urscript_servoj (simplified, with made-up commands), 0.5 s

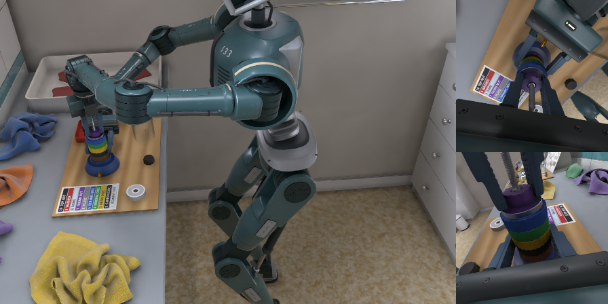R joints 68 28 -96 70 -12 43 -107, 521 25 78, 0 97 -25, 100 0 0, 55. L joints 98 12 -101 74 100 -83 -10, 521 25 151, 0 -1 -100, -94 -34 0, 30. Torso joints 398. Base. Camera 212 1245 1003, -6 -78 -62, -100 9 -2
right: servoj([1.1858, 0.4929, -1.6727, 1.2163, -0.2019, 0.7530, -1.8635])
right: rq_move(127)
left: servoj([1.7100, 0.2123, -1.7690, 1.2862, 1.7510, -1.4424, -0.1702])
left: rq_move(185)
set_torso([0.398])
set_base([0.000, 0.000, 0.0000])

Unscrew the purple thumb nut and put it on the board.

right: servoj([1.1862, 0.4960, -1.6731, 1.2226, -0.2020, 0.7498, -1.8612])
right: rq_move(145)
left: servoj([1.7472, 0.2003, -1.8256, 1.2852, 1.8018, -1.4198, 0.9057])
left: rq_move(203)
